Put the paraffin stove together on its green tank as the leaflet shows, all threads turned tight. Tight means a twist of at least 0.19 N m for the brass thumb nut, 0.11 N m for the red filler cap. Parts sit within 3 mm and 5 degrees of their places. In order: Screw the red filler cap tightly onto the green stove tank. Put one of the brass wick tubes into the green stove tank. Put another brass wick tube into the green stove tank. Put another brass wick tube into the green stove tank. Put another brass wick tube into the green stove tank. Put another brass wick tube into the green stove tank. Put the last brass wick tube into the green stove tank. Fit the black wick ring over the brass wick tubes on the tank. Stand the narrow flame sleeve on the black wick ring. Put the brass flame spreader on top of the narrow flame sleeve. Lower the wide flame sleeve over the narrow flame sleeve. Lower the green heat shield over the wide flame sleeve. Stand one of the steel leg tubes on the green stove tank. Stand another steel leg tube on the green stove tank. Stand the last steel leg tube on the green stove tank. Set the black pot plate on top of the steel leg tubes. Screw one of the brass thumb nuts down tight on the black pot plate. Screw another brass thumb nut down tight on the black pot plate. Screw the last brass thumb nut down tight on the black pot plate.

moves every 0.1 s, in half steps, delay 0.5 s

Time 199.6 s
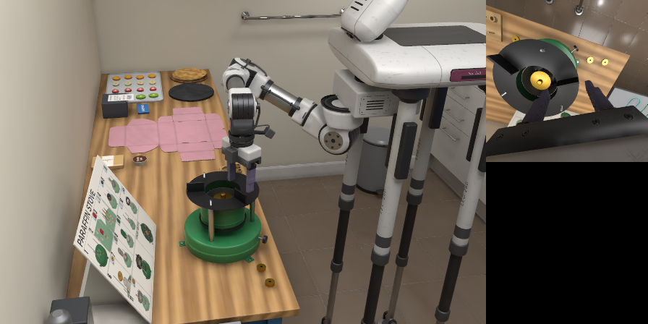C529 R501691558499600499566500425068e499645648

B492503500
B478508501
B462514502
B450518502
B444520502
B445519502
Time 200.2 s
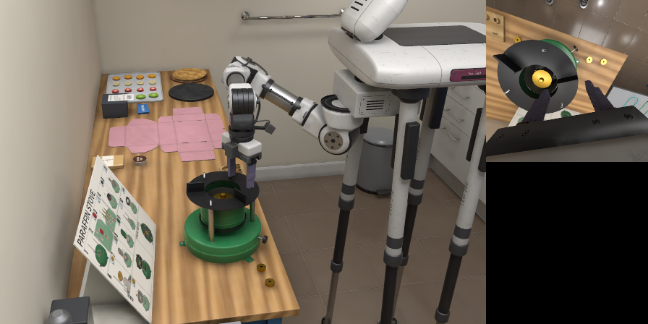C529 R501690558499600500566500425068e500644648

B452517503
B463513502
B479507501
hold
hold
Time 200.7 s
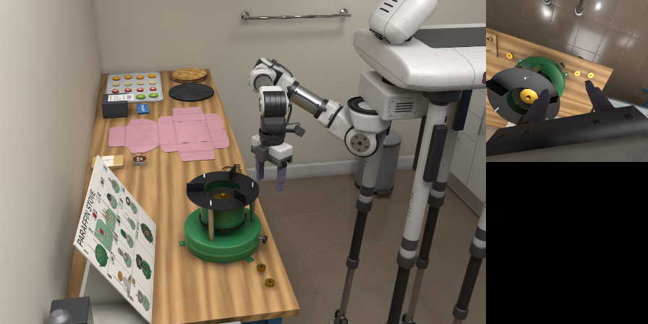C529 R524690553499600500566500425068e518644644

hold
hold
hold
hold
hold
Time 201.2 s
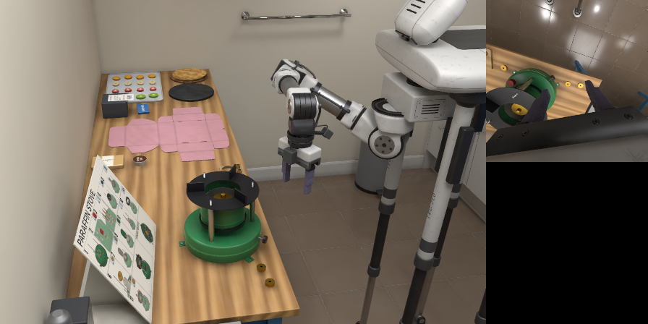C529 R538690551499600500567500425068e535644641

R493516495500484500474
R485534490500464500500
R474558483500438500500
R467572480500422500500
R463582476500412500500
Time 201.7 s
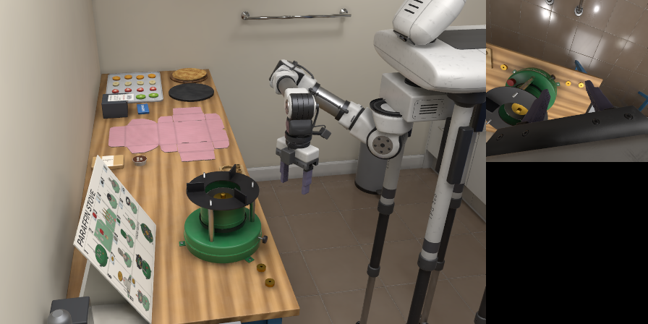C529 R537690551499600500567500425068e535644641

R463586476500410500500
R463588476500410500500
R463590476500410500500
R463594476500410500500
R463598476498412500500
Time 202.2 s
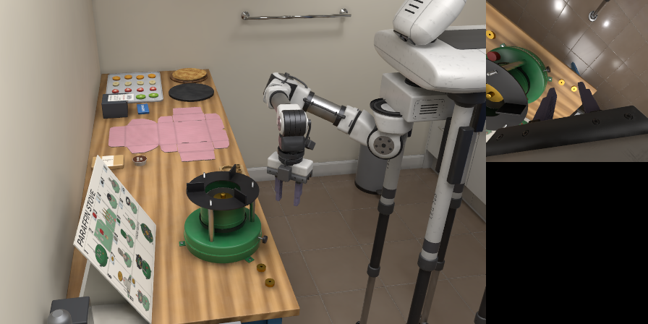C529 R531704547499600500595500469042e528657637

R467598480498420500500
R472592483500432502500
R481576488500454502500
R489558493500472500500
R496532498
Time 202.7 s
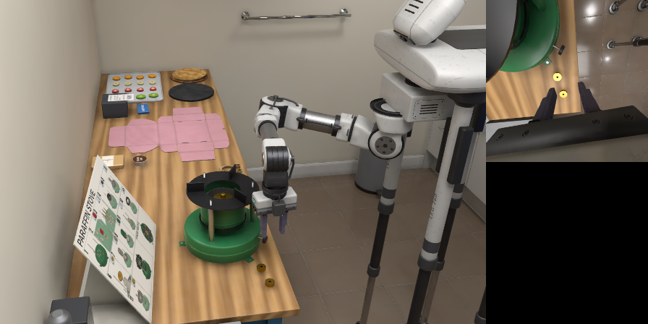C529 R522727541500600499590500544042e524674632

hold
hold
hold
hold
hold
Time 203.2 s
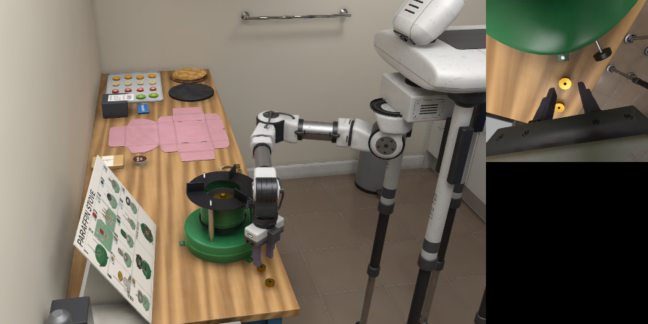C529 R517744538500600500568500574042e523683629

R496514500
R492530501
R494534501
R498524498
R500512498
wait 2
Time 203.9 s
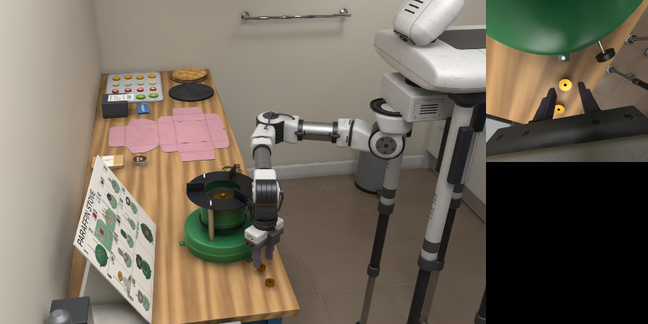C529 R517745538500600499568501573042e523683629

hold
R500500502498500500460
R500500500498500500460
R500500500500500500460
R500500500500500500463
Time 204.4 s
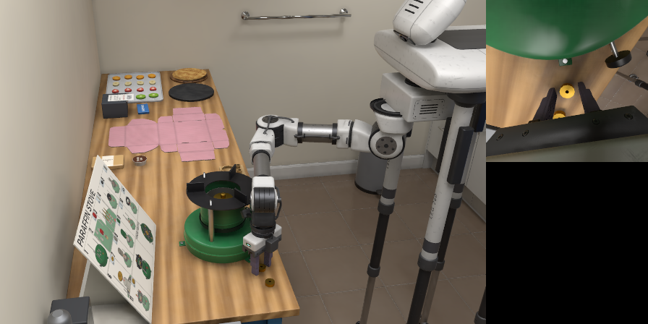C529 R516750538500600499568501573042e523686629

hold
hold
R500486500
R500460500e500488500
R500428500
R500402500
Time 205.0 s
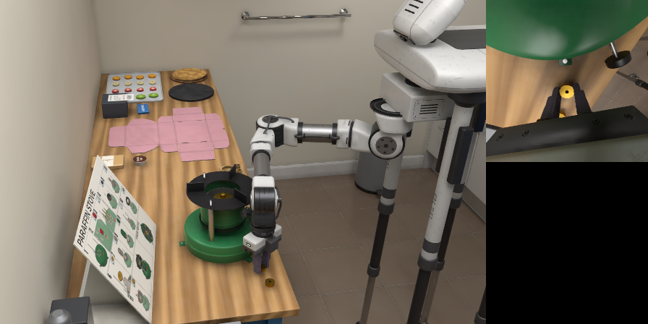C529 R516750538500600499568501573025e523686629

R500386500
R500378500
R502378500502498500500
R500378500
R497384512500484500500e512434501
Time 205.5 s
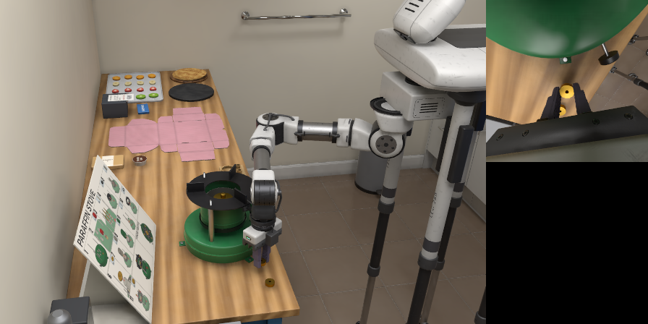C529 R516743538500600498568501573025e523683630

R493398531500460500500e521432524
R488422550500436500500e521456540
R485448564500416500500e524464554
R484476570500404500500e521490562
R482494574502400500500e528484567
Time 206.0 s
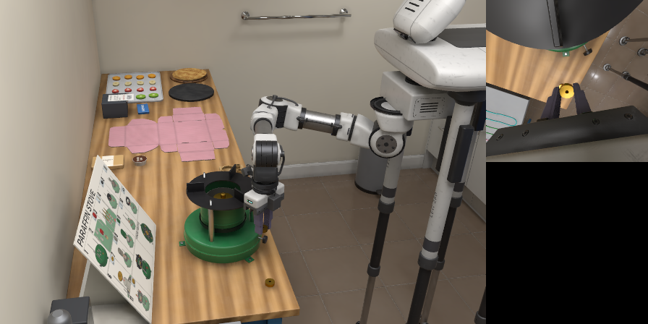C529 R516710538499600499567501574025e524664629

R482504574502400500500e523504564
R482508574502400500500e527502563
R484508570500402500500e527506559
R484506568500408500500e524512552
R486504556500424500500e517522542
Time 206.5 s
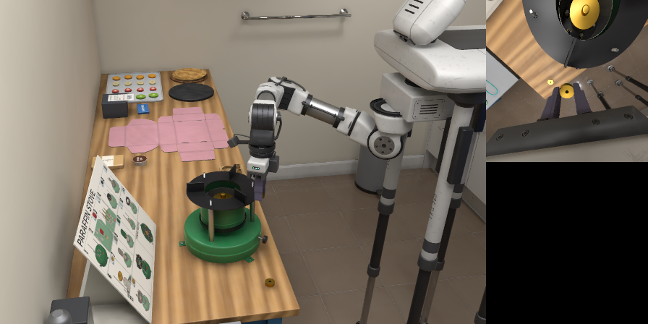C529 R513696552499600498508502600025e530657642

R490504539502446500500
R497504523502468500500
hold
R500500502500496500500
hold
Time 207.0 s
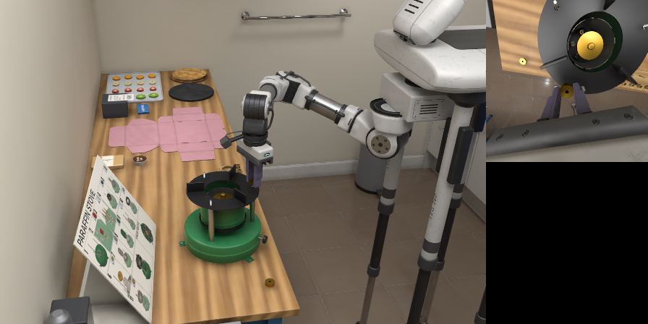C529 R509697570499600499433500574025e536659656

hold
R502500504500496500500
R505502509500492500500
R505504511500492500500
R505506509
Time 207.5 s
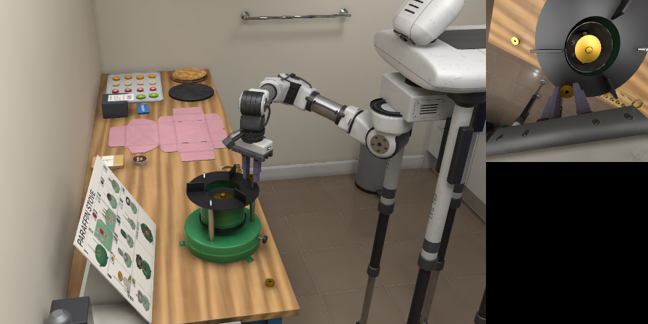C529 R508698574499600499419500559025e537661658

R503508506
R502510504
R502510502
R502510500
R500508500
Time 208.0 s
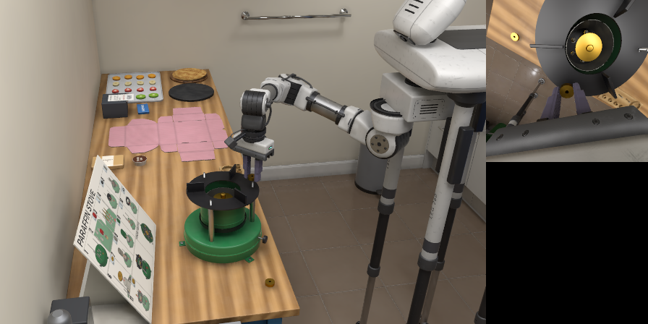C529 R509699576499600499417500555025e538662660

R500508500
R500506500
hold
hold
hold
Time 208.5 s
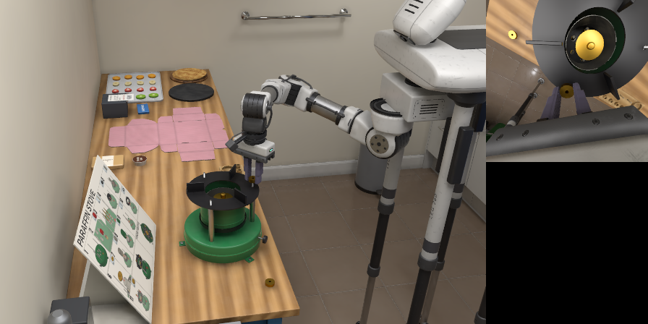C529 R509701576499600499417500556025e538663661

R500508500
R500518500500508500500
R500516500500546500500
R500506500500592500500
R500504500500618500500
R500504500500626500500
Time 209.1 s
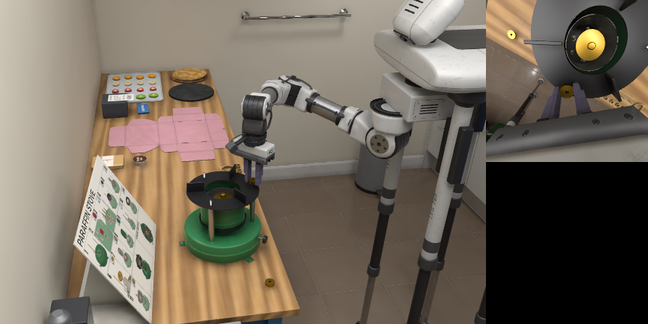C529 R509702576499600499417500556025e538664661

R500504500500626500500
R500504500500626500500
R500504500500626500500
R500504500500626500500
R500504500500626500500e508480499
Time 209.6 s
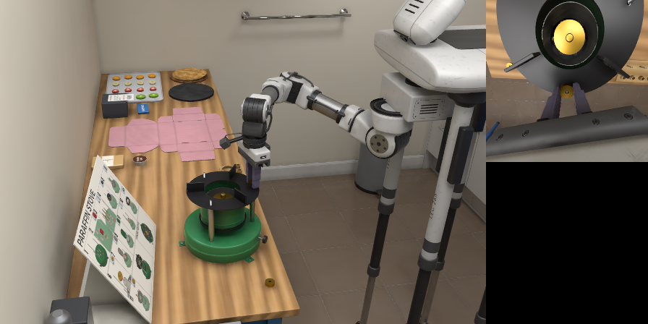C529 R509704576499600499474500597025e540659661

R500504500500626500500
R500504500500626500500e500500500
R500504500500626500500e500502502
R500504500498626500500e498506502
R500504500500626500500e500502502
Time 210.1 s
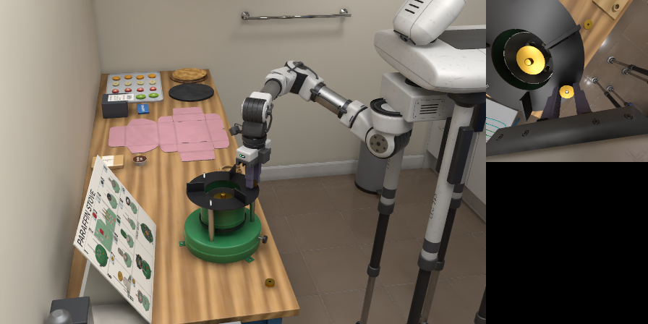C529 R509704576499600500573501569025e543651661

R500504500500626500500e498506500
R498504500500626500500e498506500
R498504500500626500500e502494500
R498504500500626500500e498502498
R498504500500626500500
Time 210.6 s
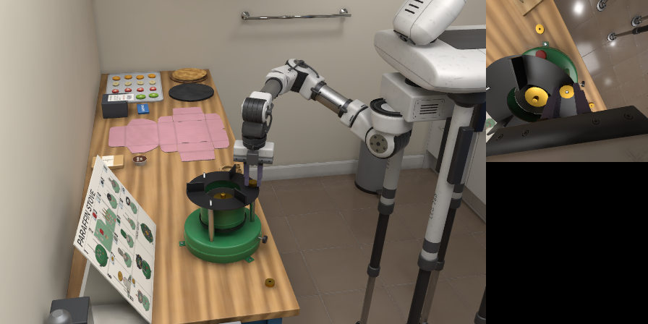C529 R509704576499600499595501469025e543650661

R500504500500626500500e498506502
R500504500500626500500e500502502
R500506500500626500500e496514502
R500506500500626500500e502498502
R500506500500626500500e500502502
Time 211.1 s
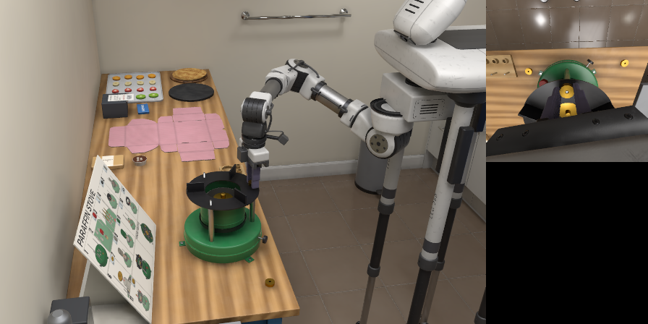C529 R509704576499600500518500402025e543650661

R500506500500626500500e500500502
R500506500500618500500
R500504500500578500500
R500504500500534500500
hold
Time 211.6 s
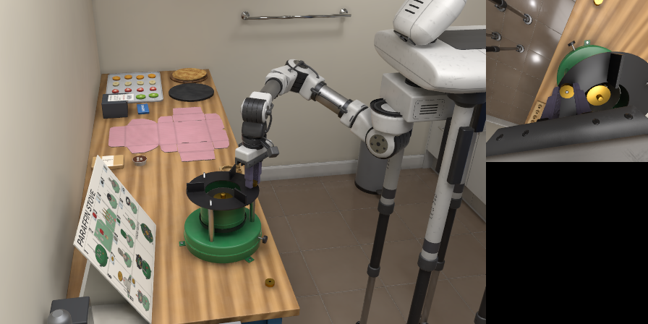C529 R509704576499600500422499437025e543650661

hold
R500506500500500500510
hold
hold
hold
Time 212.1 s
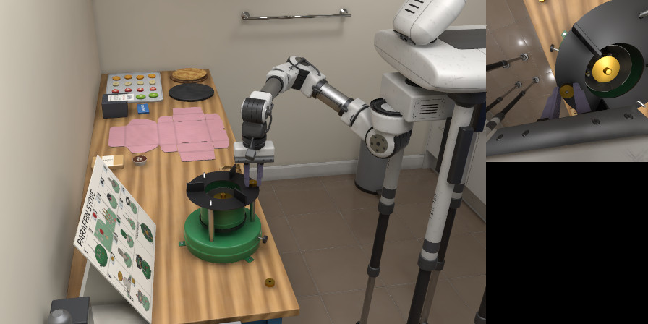C529 R509704576499600500401499489025e544648661

R500498500498492500500
R500498500500452500500
R500500500500410500500e486536504
R500500500500384500500
R500500500500378500500
R500500500500376500500
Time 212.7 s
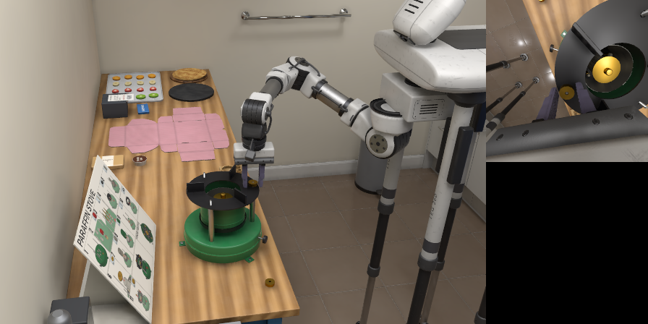C529 R509705576499600500401499489035e544648661

R500500500500378500500
R500500500500378500500e485540496
R500500500500378500500e496512498
R500500500500376500500
R500500500500378502500e498508500
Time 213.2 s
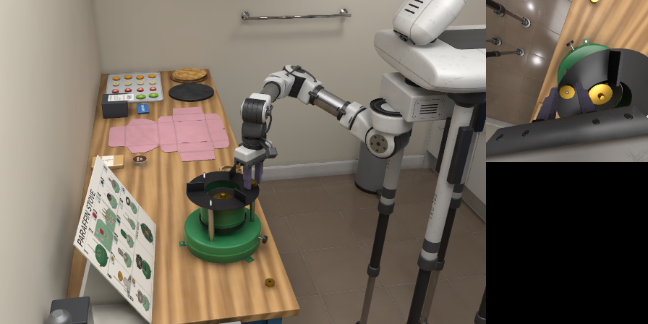C529 R509705576499600499450499413035e541657662

R500500500500378500500e502494502
R500500500500378500500
R500498500500376500500e502494500
R500500500500376500500e502496502
R500500500500378500500
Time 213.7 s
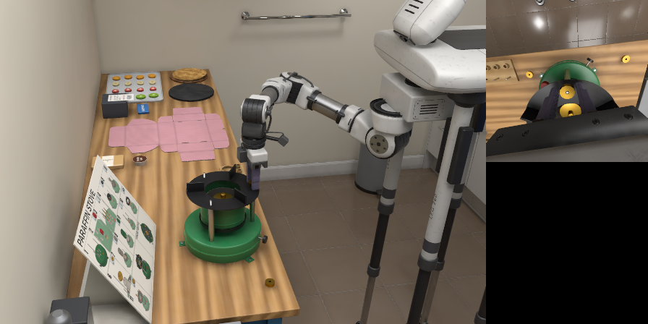C529 R509704576500600499541500409035e539661661

R500500500500378500500e500500500
R500500500500378500500e500500500
R500500502500378500500
R500500500500376500500e502494500
R500500500500376500500
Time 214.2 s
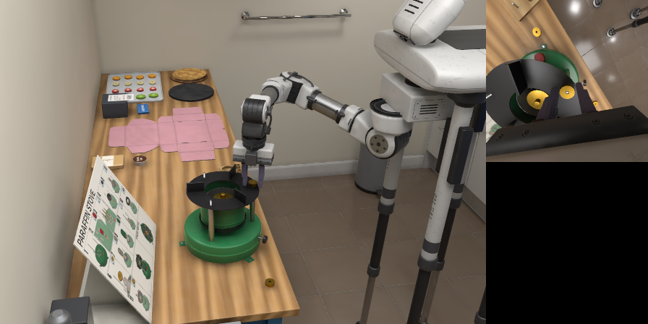C529 R509704576499600500600501502035e539661661

R500498500500378500500e500500500
R500500500500378500500e500496498
R498500500500378500500
R500498500500376500500e502494500
R500500498500376500500e502494500
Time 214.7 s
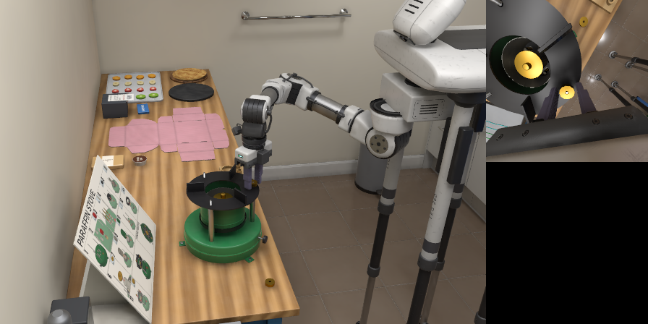C529 R509704576499600500547501588035e539661661

R500500500500386500500
R500500500500424500500
hold
hold
hold
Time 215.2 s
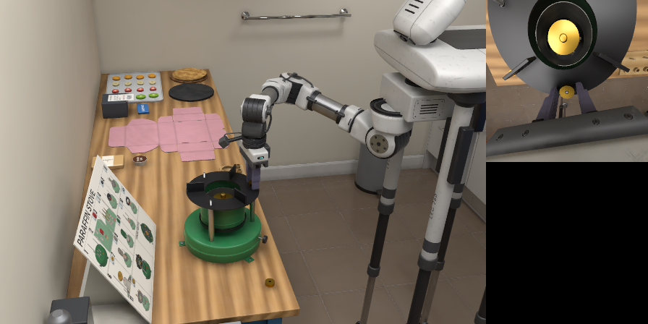C529 R509704576499600499447500585035e539661661

R500500500500500500466
hold
hold
hold
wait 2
R500500500500526500500
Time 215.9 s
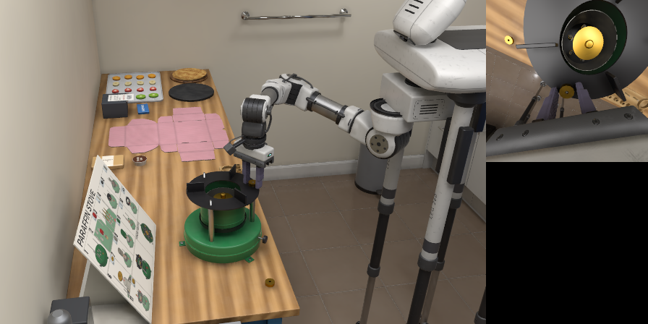C529 R509704576499600499422500562035e539662661

R500500500500570500500
R500500500500606500500
R500500500500620500500
R500500500500624500500
R500500500500624500500e516454498
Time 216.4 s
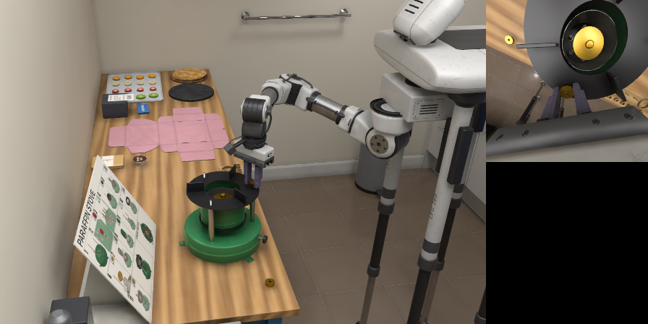C529 R509704576499600499422500562025e539662661

R500500500500622500500
R500500500500622500500e506482499
R500500500500622500500
R500500500500624500500e500504502
R500500500500624500500e500500498
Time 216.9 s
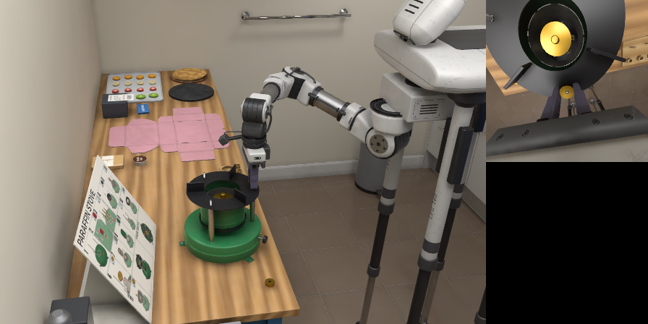C529 R509704576499600499503501600025e542653661

R500500500500622500500e496512502
R500500500500622500500e500500502
R500500500500622500500e500498500
R500500500500624500500e500500502
R500500500498624500500
